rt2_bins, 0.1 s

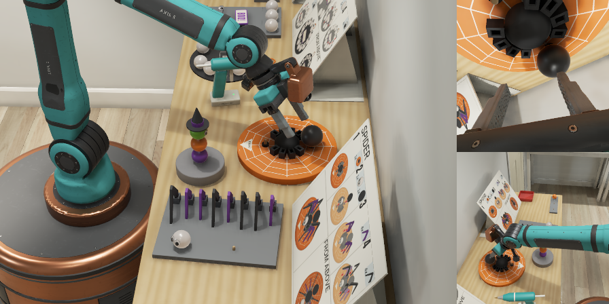R 696 -142 906, 56 -21 -80, 35 94 0, 65. Camera 798 -1572 2042, -14 75 -65, 99 16 -3

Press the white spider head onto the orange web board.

0 117 113 132 129 129 107 104
